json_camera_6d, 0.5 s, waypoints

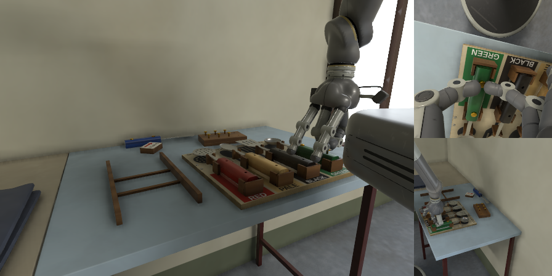R 309 28 596, -6 98 20, -81 7 -59, 4, tips 0 -16 158, 30 111 168, 0 12 160, -30 111 167. Camera 248, -2 -97 -26
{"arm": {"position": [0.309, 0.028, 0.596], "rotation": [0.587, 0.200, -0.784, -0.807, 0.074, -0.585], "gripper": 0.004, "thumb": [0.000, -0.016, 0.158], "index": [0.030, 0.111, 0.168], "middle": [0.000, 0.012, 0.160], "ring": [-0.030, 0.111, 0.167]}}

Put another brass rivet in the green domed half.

{"arm": {"position": [0.309, 0.023, 0.594], "rotation": [0.587, 0.201, -0.784, -0.808, 0.074, -0.585], "gripper": 0.015, "thumb": [0.000, -0.021, 0.158], "index": [0.030, 0.116, 0.164], "middle": [0.000, 0.019, 0.160], "ring": [-0.030, 0.115, 0.164]}}
